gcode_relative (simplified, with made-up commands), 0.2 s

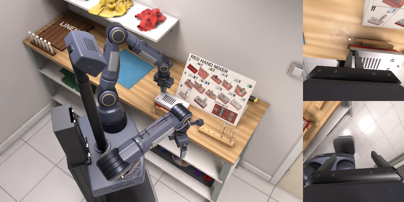R 296 -241 346, 0 0 -100, -1 -100 0, 110. L 396 239 134, 0 0 -100, 62 -79 0, 8. Base. Camera 17 -838 1484, 17 60 -79, 95 -30 -2

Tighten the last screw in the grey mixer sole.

T2 G91 G1 X0.0 Y0.0 Z0.0 A0.0 B0.0 C-24.1 S0.0
